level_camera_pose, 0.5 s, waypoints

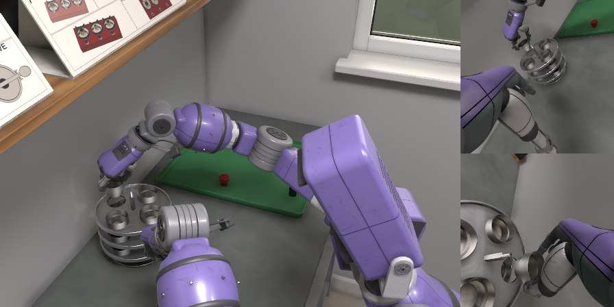R -296 759 980, -31 88 35, -75 0 -67, 31, tips 15 15 124, 15 78 125, 7 45 63, -10 43 56. L -121 725 671, 0 100 0, 54 0 -84, 65, tips 15 8 124, 15 -100 126, 6 -44 74, -10 -40 66. Base. Camera 952, 0 57 82, 100 0 0
R426690495469588535425500433031t500500500i500500500m500500500r500500500 L470681418500600500554500416065t500500500i500500500m500500500r500500500 B500500500

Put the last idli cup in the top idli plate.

R426695495469588535425500433016t501513498i501488499 Li500498500
